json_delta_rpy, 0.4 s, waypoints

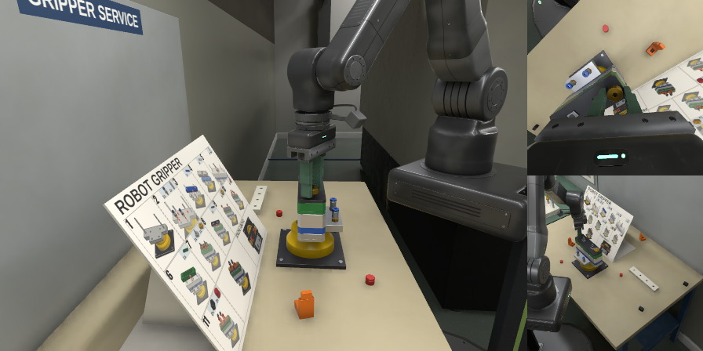R 150 413 965, 0 0 -100, -30 95 0, 32. Base. Camera -294 848 1201, 77 -55 -32, -59 -81 -3

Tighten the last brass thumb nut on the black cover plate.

{"arm": {"position": {"x": -0.4, "y": 0.1, "z": 0.1}, "rotation": {"roll": 0.0, "pitch": 0.0, "yaw": 49.4}}}
